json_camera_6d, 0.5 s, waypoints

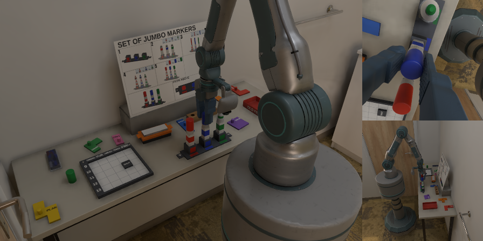R 98 -2 1151, 2 83 56, 53 46 -71, 27. Base. Camera 784, -2 -82 -57
{"arm": {"position": [0.098, -0.002, 1.151], "rotation": [0.849, -0.308, 0.430, 0.528, 0.464, -0.711], "gripper": 0.027}, "base": [0.000, 0.000, 0.000]}

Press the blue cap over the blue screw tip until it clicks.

{"arm": {"position": [0.098, -0.002, 1.152], "rotation": [0.849, -0.307, 0.430, 0.528, 0.459, -0.715], "gripper": 0.016}, "base": [0.000, 0.000, 0.000]}
